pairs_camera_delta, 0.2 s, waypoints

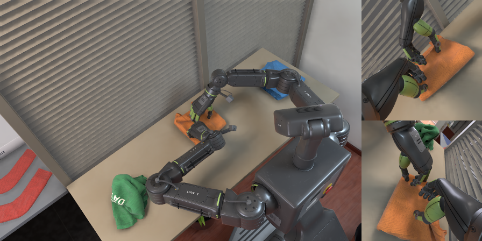R 108 -4 1550, 12 60 79, -85 48 -23, 41, tips 15 19 124, 21 75 125, 4 75 125, -13 76 122, -28 77 110. L 88 71 1522, -5 42 90, 50 80 -35, 8, tips 15 -35 124, 21 -58 125, 4 -59 125, -12 -59 122, -28 -61 109. Base. Camera 1290, -12 -60 -79

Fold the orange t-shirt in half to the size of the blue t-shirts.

R: position x=+0 y=+0 z=+0 grip=+1 thumb thumb_x=+0 thumb_y=+0 thumb_z=+0 index index_x=+0 index_y=+0 index_z=+0 middle middle_x=+0 middle_y=+0 middle_z=+0 ring ring_x=+0 ring_y=+0 ring_z=+0 little little_x=+0 little_y=+0 little_z=+0 | L: position x=+2 y=+5 z=+7 rotation rx=-0.2 ry=+0.5 rz=+0.0 grip=-1 thumb thumb_x=+0 thumb_y=+0 thumb_z=+0 index index_x=+0 index_y=-1 index_z=+0 middle middle_x=+0 middle_y=+1 middle_z=-1 ring ring_x=+0 ring_y=+0 ring_z=+0 little little_x=+0 little_y=+0 little_z=+0 | base forward=+0 left=+0 turn_left=+0.0
